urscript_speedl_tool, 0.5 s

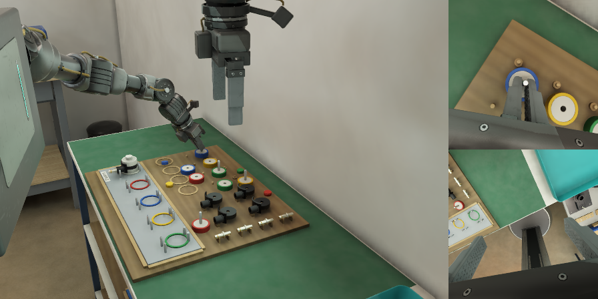R 1 231 673, 0 100 0, 21 0 -98, 110. L -96 662 1466, 37 85 37, 70 0 -71, 6. Base. Camera 1539, -1 42 91, 100 1 0

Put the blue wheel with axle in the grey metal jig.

speedl(in_tool([0.000, 0.000, 0.000, 0.00, 0.00, 0.00]), a=5) # right
rq_move(0) # right
speedl(in_tool([-0.115, 0.066, -0.122, -0.09, 0.01, 0.14]), a=5) # left
rq_move(254) # left
set_base([0.000, 0.000, 0.000])
